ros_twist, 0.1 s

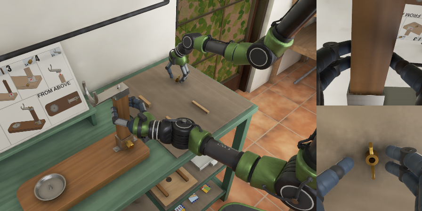R 584 -438 31, 0 0 -100, -98 18 0, 40, tips 0 -29 145, 12 29 147, -12 28 147. L 628 55 239, 87 -50 0, 50 87 0, 38, tips 0 29 144, 12 -26 146, -12 -27 146. Base. Camera 264 657 859, 27 -69 -67, -94 -35 -1

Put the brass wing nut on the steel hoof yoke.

right_twist: {linear: {x: 0.000, y: 0.000, z: 0.000}, angular: {x: 0.00, y: 0.00, z: 0.00}}
right_gripper: {position: 0.041}
right_thumb: {thumb_x: 0.000, thumb_y: 0.000, thumb_z: 0.000}
right_index: {index_x: 0.000, index_y: 0.000, index_z: 0.000}
right_middle: {middle_x: 0.000, middle_y: 0.000, middle_z: 0.000}
left_twist: {linear: {x: 0.000, y: 0.000, z: 0.000}, angular: {x: 0.00, y: 0.00, z: 0.00}}
left_gripper: {position: 0.024}
left_thumb: {thumb_x: 0.000, thumb_y: 0.000, thumb_z: 0.000}
left_index: {index_x: 0.000, index_y: 0.000, index_z: 0.000}
left_middle: {middle_x: 0.000, middle_y: 0.000, middle_z: 0.000}
cmd_vel: {linear: {x: 0.000, y: 0.000}, angular: {z: 0.00}}
